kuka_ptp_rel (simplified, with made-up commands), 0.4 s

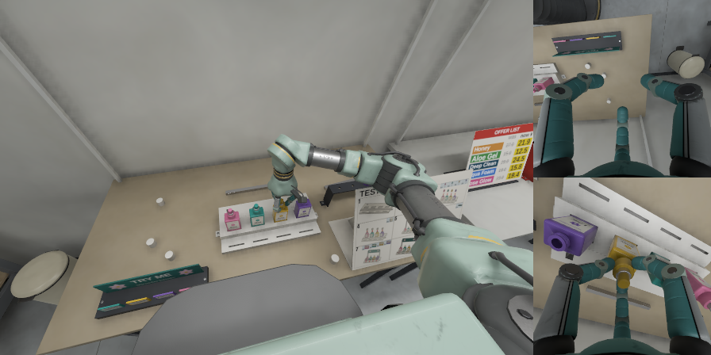R joints 66 33 -77 103 -148 117 123, 470 -147 954, -3 -1 -100, 9 100 -2, 26, tips 0 -20 146, 20 12 146, -18 10 146. L joints 123 83 -96 114 -135 148 89, 335 461 1223, -1 0 -100, -42 91 0, 58, tips 0 37 147, 32 -18 146, -33 -18 147. Torso joints 485. Base. Head -12 48. Camera 103 -14 1519, 66 -14 -74, -21 -98 0

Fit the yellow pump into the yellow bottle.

R: PTP_REL {A1 0.00, A2 0.01, A3 -0.01, A4 0.08, A5 -0.02, A6 0.03, A7 0.05}
R: GRIP(38.0)
R: SET_thumb({thumb_x 0.0, thumb_y -6.6, thumb_z 0.3})
R: SET_index({index_x 5.5, index_y 3.3, index_z 0.3})
R: SET_middle({middle_x -5.3, middle_y 4.1, middle_z 0.2})
L: PTP_REL {A1 0.03, A2 0.06, A3 0.00, A4 0.04, A5 -0.03, A6 0.05, A7 -0.05}
L: GRIP(58.2)
